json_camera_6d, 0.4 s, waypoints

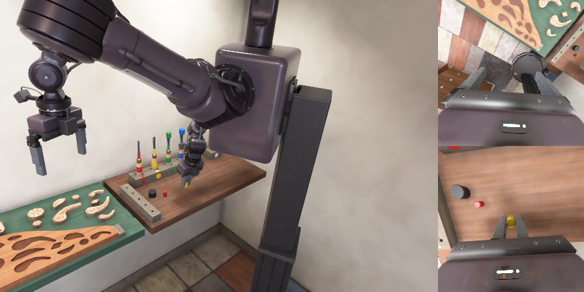R -147 164 1275, -27 80 55, 71 -22 67, 19. L -382 32 704, -9 90 43, 36 -37 86, 110. Base. Camera 765, 9 -90 -43
{"right": {"position": [-0.147, 0.164, 1.275], "rotation": [-0.652, -0.565, 0.505, 0.710, -0.221, 0.669], "gripper": 0.019}, "left": {"position": [-0.382, 0.032, 0.704], "rotation": [-0.930, -0.230, 0.286, 0.355, -0.371, 0.858], "gripper": 0.110}, "base": [0.000, 0.000, 0.000]}

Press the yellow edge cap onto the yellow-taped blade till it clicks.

{"right": {"position": [-0.218, 0.024, 1.280], "rotation": [-0.629, -0.565, 0.534, 0.684, -0.075, 0.725], "gripper": 0.009}, "left": {"position": [-0.382, 0.032, 0.705], "rotation": [-0.930, -0.230, 0.286, 0.355, -0.370, 0.859], "gripper": 0.110}, "base": [0.000, 0.000, 0.000]}
